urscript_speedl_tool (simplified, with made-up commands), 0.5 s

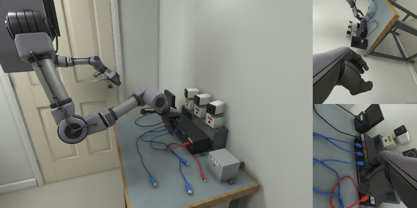R 81 422 706, 30 94 -14, 39 1 92, 22, tips 15 28 124, 22 66 125, 5 66 125, -11 40 66, -27 38 60. L -325 362 1361, 51 81 29, -64 13 75, 29, tips 15 -25 124, 22 -69 125, 5 -69 125, -11 -40 66, -27 -38 59. Base. Camera 514, 0 37 93, 100 0 0

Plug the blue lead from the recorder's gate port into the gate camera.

right: speedl(in_tool([-0.093, -0.099, 0.047, 0.16, -0.21, 0.68]), a=5)
right: rq_move(197)
right: set_thumb([0.000, 0.000, 0.000])
right: set_index([0.000, 0.000, 0.000])
right: set_middle([0.000, 0.000, 0.000])
right: set_ring([0.000, 0.000, 0.000])
right: set_little([0.000, 0.000, 0.000])
left: speedl(in_tool([0.000, 0.000, 0.000, 0.00, 0.00, 0.00]), a=5)
left: rq_move(177)
left: set_thumb([0.000, 0.000, 0.000])
left: set_index([0.000, 0.000, 0.000])
left: set_middle([0.000, 0.000, 0.000])
left: set_ring([0.000, 0.000, 0.000])
left: set_little([0.000, 0.000, 0.000])
set_base([0.000, 0.000, 0.000])
